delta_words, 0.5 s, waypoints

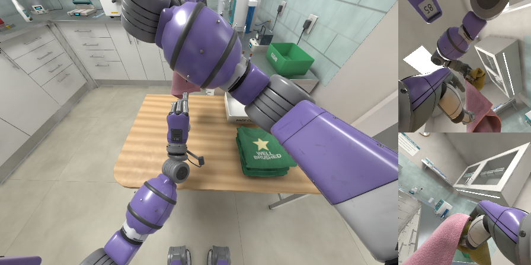R -2 114 485, 33 72 61, 34 -69 63, 6, tips 16 32 123, 16 61 124, 6 46 63, -10 43 56. L -45 291 355, 7 -7 100, -2 100 7, 35, tips 15 -13 124, 15 -81 126, 7 -44 74, -10 -40 66. Base. Head 0 52. Camera 1309, 0 78 62, 100 0 0

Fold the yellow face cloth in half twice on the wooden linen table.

R left 1 up 12 tipaway 1 tipright 1 close 6t501508498i501492498m500500500r500500500 L right 19 up 11 away 12 tipaway 9 ccw 4 tipright 1 open 1t500501500i500499500m500500500r500500500 B500500500
